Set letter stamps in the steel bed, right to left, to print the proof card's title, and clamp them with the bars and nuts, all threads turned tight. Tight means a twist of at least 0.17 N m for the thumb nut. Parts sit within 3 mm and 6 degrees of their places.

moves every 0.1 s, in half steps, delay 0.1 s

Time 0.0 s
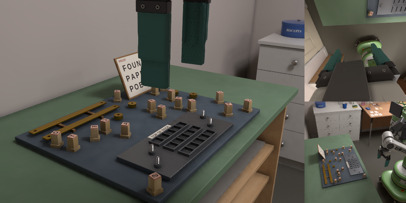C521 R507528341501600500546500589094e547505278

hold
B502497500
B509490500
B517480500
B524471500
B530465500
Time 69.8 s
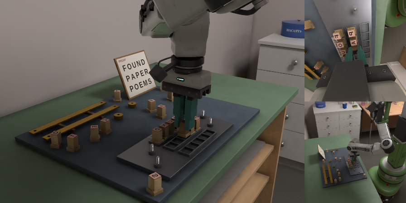C521 R518584421500600500582500442016e522497343

R500512500
R502510499
R500506500
hold
hold
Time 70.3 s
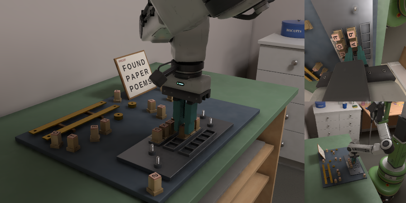C521 R518586421500600500582500442016e522499343

R500500500500500500512
hold
hold
hold
hold
hold
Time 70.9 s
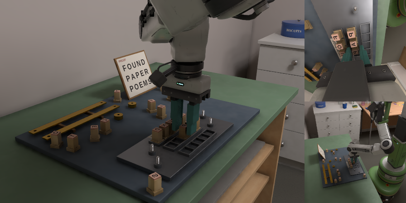C521 R518586421500600500582500442028e522499343

R500490500
R502476499
R496452500500498500500
R483426501500492500500
R458428503500482500500
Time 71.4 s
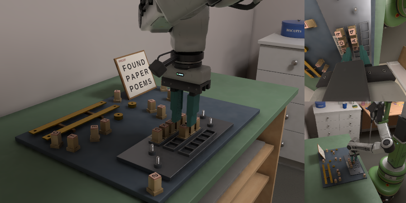C521 R517579421500600500582500443028e522496343

R424452505500470500500
R397482508500458500500
R386506508500454500500
R384520509500454500500
R386528508500454500500
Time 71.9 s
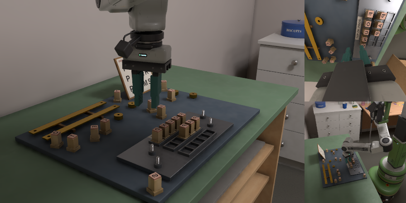C521 R494571423500600500596500473028e518492345

R388532507500454500500e471522543
R394536507501456502500
R413534505499466503500
R449532502499478503500
R477524501
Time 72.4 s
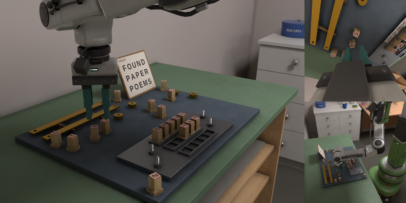C521 R468580425501600499600499509028e511498356

R492512501501496502500
hold
hold
hold
R503512501
R505524502
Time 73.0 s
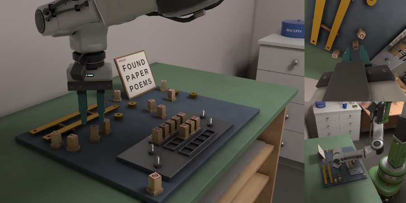C521 R466582425500600500599500513028e510501358

R503530503
R500526500
R500516500
hold
R502500499
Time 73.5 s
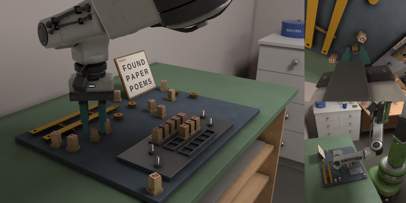C521 R467589425500600500599500512028e511504360

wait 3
R500498500500500500472
hold
hold
R500500500
hold
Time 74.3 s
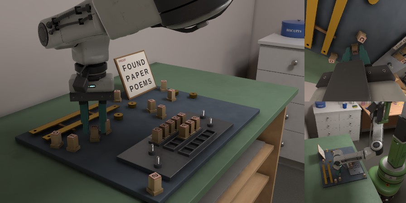C521 R467589425500600500599500512025e511504360

hold
hold
hold
R500492500
R502478499
R520460496500508500500e501472482
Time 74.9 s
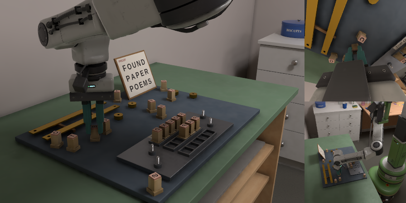C521 R467588425500600500599500512016e511504360

R551448491500522500500
R579448486500534500500
R597456482499542498500
R607464480499548498500e531466450
R611472480499550498500e530466454
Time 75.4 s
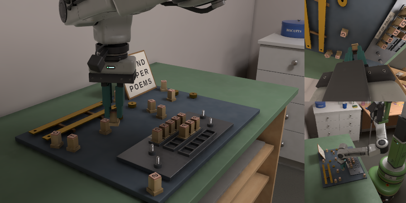C521 R482576422499600500600501490016e515496350

R611480480499550498500e532474458
R611490480499550498500e530476463
R597512482499542498500
R569542488500530500500
R539556494500518500500
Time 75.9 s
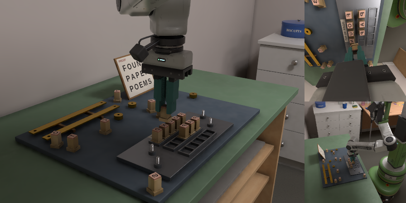C521 R510573417499600499586500449016e523490339

R517548499
R504530500
R500514500
hold
hold
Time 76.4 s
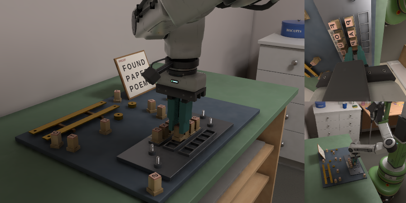C521 R515583416499600499582500442016e525495339

hold
R500500500
R500502500
R500508500
R500510500
R500510500
R502510499
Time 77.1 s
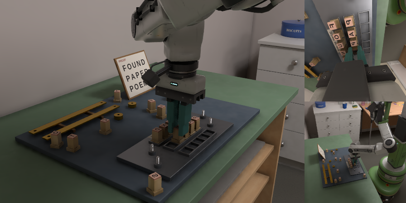C521 R515585416499600499582500442016e525496339

hold
hold
R500502500499500498512
hold
R500502500500500500500
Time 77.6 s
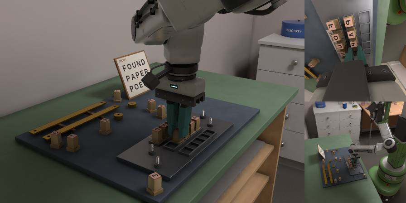C521 R515586416500600499582500442016e525497340

hold
hold
hold
R502496499
R502482499
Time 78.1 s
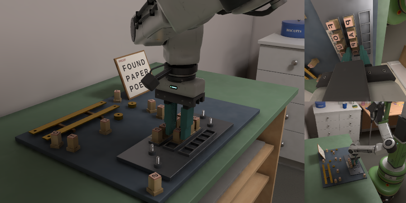C521 R515586416500600499582500442028e525497340

R499464503500498500500
R497440512500492500500
R491426530500482500500
R483442562500462500500
R472470593500442500500
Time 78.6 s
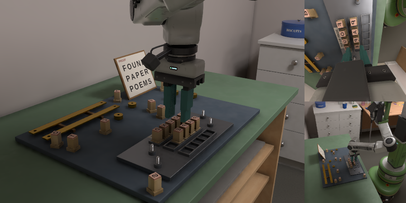C521 R514575419500600499585500448028e523492340

R470498611500430500500
R468512614500428500500
R468522612500428500500e455558607
R468528612502428499500
R470532607502432499500
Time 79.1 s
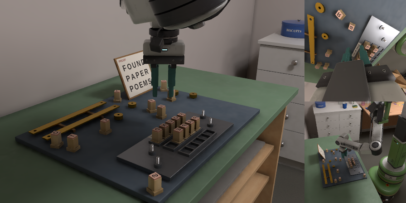C521 R506573446500600499600500505028e509506364

R472532597501438502500
R479530568501456502500
R487528536501476502500
R495516513501490502500
hold
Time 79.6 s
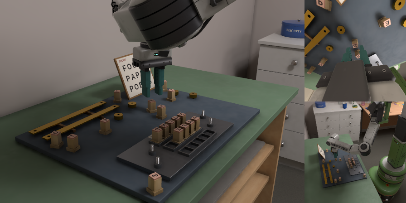C521 R500582467501600499587500549028e506517385

R500500500
hold
hold
hold
R500512500
R500524500
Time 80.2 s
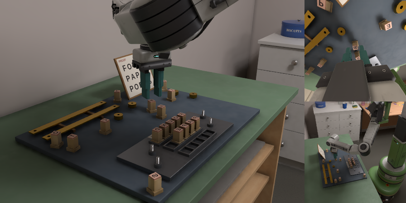C521 R500583468500600499586500551028e506517385

R500528500
R500526500
R500516500
hold
hold
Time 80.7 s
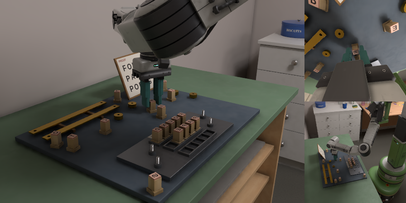C521 R500589468500600499586500551028e508520386

R500500500500500500472
hold
hold
hold
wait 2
R503496501
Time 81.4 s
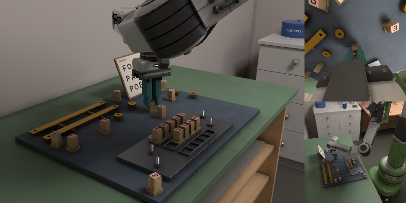C521 R500589468500600499586500551016e508520386

R502480499e492486497
R502460495500504500500
R504434474500516500500
R510418448500530500500
R515422419500546500500
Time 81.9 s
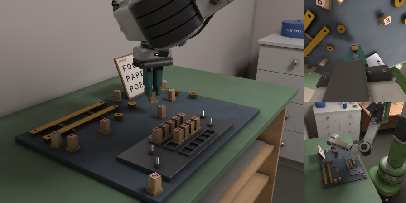C521 R501578464500600500590500544016e506516383

R522436399499558498500
R523450388497564499500e527436390
R524460383497568499500e539432388
R524470379499570498500e556434387
R526480378499570498500
